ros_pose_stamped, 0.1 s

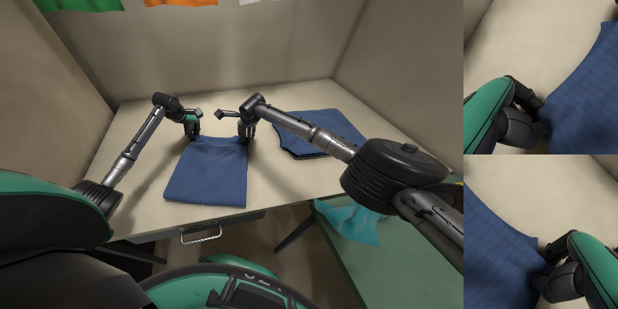R 566 126 867, -19 -7 -98, 92 35 -20, 1, tips 19 43 122, 22 61 126, 5 58 126, -12 52 122, -27 55 109. L 529 337 867, -20 1 -98, -98 3 20, 3, tips 17 -43 122, 19 -62 126, 4 -59 126, -13 -54 122, -28 -55 109. Base. Head 17 46. Camera 111 24 1340, 61 21 -77, 29 -96 -2
right_pose: {position: {x: 0.5661, y: 0.1261, z: 0.8670}, orientation: {x: -0.565, y: -0.819, z: 0.083, w: 0.057}}
right_gripper: {position: 0.0012}
right_thumb: {thumb_x: 0.0186, thumb_y: 0.0432, thumb_z: 0.1216}
right_index: {index_x: 0.0218, index_y: 0.0606, index_z: 0.1262}
right_middle: {middle_x: 0.0046, middle_y: 0.0582, middle_z: 0.1255}
right_ring: {ring_x: -0.0124, ring_y: 0.0525, ring_z: 0.1217}
right_little: {little_x: -0.0272, little_y: 0.0546, little_z: 0.1095}
left_pose: {position: {x: 0.5288, y: 0.3370, z: 0.8672}, orientation: {x: 0.692, y: -0.715, z: -0.071, w: 0.069}}
left_gripper: {position: 0.0026}
left_thumb: {thumb_x: 0.0170, thumb_y: -0.0428, thumb_z: 0.1217}
left_index: {index_x: 0.0190, index_y: -0.0618, index_z: 0.1260}
left_middle: {middle_x: 0.0036, middle_y: -0.0590, middle_z: 0.1256}
left_ring: {ring_x: -0.0127, ring_y: -0.0536, ring_z: 0.1222}
left_little: {little_x: -0.0280, little_y: -0.0548, little_z: 0.1095}
base: {forward: 0.0000, left: 0.0000, turn_left: 0.000}
head: {pan: 0.299, tilt: 0.798}

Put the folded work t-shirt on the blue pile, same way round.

right_pose: {position: {x: 0.5641, y: 0.1255, z: 0.8817}, orientation: {x: -0.566, y: -0.821, z: 0.062, w: 0.042}}
right_gripper: {position: 0.0000}
right_thumb: {thumb_x: 0.0193, thumb_y: 0.0656, thumb_z: 0.1107}
right_index: {index_x: 0.0203, index_y: 0.0406, index_z: 0.1183}
right_middle: {middle_x: 0.0049, middle_y: 0.0491, middle_z: 0.1215}
right_ring: {ring_x: -0.0124, ring_y: 0.0517, ring_z: 0.1217}
right_little: {little_x: -0.0272, little_y: 0.0541, little_z: 0.1095}
left_pose: {position: {x: 0.5269, y: 0.3367, z: 0.8809}, orientation: {x: 0.693, y: -0.717, z: -0.053, w: 0.054}}
left_gripper: {position: 0.0000}
left_thumb: {thumb_x: 0.0190, thumb_y: -0.0662, thumb_z: 0.1101}
left_index: {index_x: 0.0200, index_y: -0.0417, index_z: 0.1184}
left_middle: {middle_x: 0.0044, middle_y: -0.0497, middle_z: 0.1211}
left_ring: {ring_x: -0.0127, ring_y: -0.0527, ring_z: 0.1212}
left_little: {little_x: -0.0279, little_y: -0.0552, little_z: 0.1095}
head: {pan: 0.298, tilt: 0.798}
